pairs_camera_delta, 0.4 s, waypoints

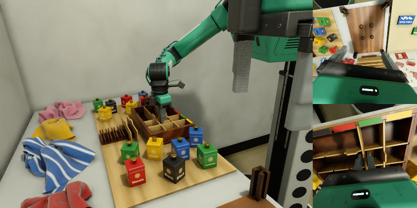R 25 67 868, 8 93 37, 36 32 -88, 15. L 130 -9 248, 6 93 36, 7 35 -93, 110. Base. Camera 1187, -6 -93 -35

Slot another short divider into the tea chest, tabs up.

R: position x=+0 y=-7 z=-3 rotation rx=-0.2 ry=+0.0 rz=+0.1 grip=+1 | L: position x=+1 y=+0 z=+1 rotation rx=-0.1 ry=+0.0 rz=+0.1 | base forward=+0 left=+0 turn_left=+0.0
